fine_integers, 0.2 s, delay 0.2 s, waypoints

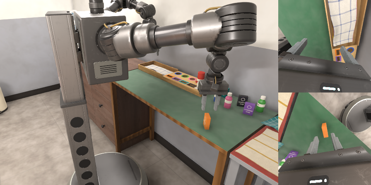R 440 -359 101, 0 0 -100, -92 40 0, 42. L 437 317 167, 0 0 -100, 99 -16 1, 110. Base. Camera -97 -956 547, 30 84 -44, 94 -34 -2
44003,-35927,10084,17151,-26267,20,4165,43667,31698,16696,23838,20367,16,11000,0,0,0

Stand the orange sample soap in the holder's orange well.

43651,-36360,8531,17168,-26246,20,4165,43651,31689,16703,23839,20365,18,11000,-4,0,-11
